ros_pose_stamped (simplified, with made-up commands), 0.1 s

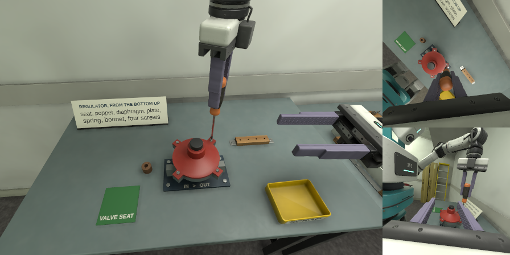R 375 -201 240, 0 100 0, 100 0 0, 71. L 475 -60 253, 0 0 -100, 90 -43 0, 29. Base. Head 0 46. Camera 151 0 488, 70 0 -72, 0 -100 0
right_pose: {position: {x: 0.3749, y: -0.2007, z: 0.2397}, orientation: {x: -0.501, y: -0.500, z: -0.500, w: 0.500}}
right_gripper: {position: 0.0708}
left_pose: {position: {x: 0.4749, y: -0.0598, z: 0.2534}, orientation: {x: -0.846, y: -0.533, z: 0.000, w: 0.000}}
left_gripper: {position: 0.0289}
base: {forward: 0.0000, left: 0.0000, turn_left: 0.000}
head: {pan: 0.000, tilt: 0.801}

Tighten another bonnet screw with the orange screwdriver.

right_pose: {position: {x: 0.3748, y: -0.2008, z: 0.2397}, orientation: {x: -0.500, y: -0.500, z: -0.500, w: 0.500}}
left_pose: {position: {x: 0.4749, y: -0.0598, z: 0.2464}, orientation: {x: -0.817, y: -0.576, z: 0.000, w: 0.000}}
left_gripper: {position: 0.0000}
base: {forward: -0.0001, left: 0.0000, turn_left: 0.000}
head: {pan: -0.003, tilt: 0.800}
